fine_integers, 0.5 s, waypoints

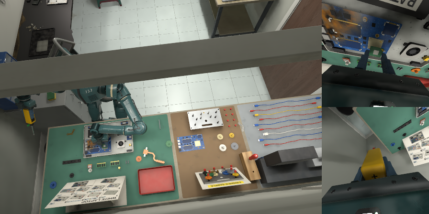R 336 -289 350, 58 -8 -81, 14 99 0, 42. L 399 143 58, 34 10 -94, -27 96 0, 35. Base. Camera 650 662 1529, -39 -10 -92, -16 99 -3
33618,-28895,35014,1798,25138,-541,4183,39936,14282,5818,-3793,27608,720,3495,0,0,0

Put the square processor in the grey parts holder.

33596,-28875,35122,1797,25122,-546,3197,46815,30138,6392,-3927,27624,743,3018,0,2,0
